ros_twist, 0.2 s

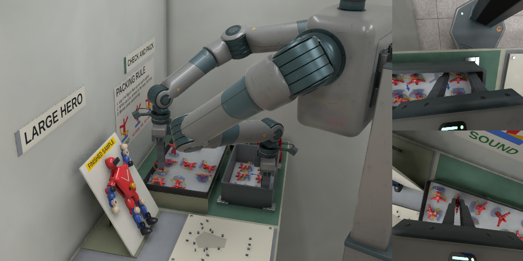R 640 37 110, 0 0 -100, 52 -85 0, 13. L 293 -116 24, 0 0 -100, -46 89 0, 54. Base. Camera -278 1175 907, 51 -75 -41, -82 -57 2

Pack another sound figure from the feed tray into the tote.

right_twist: {linear: {x: -0.095, y: -0.066, z: 0.057}, angular: {x: 0.36, y: 0.39, z: -0.02}}
right_gripper: {position: 0.010}
left_twist: {linear: {x: 0.020, y: 0.009, z: 0.162}, angular: {x: -0.20, y: -0.05, z: -0.35}}
left_gripper: {position: 0.054}
cmd_vel: {linear: {x: 0.000, y: 0.000}, angular: {z: 0.00}}
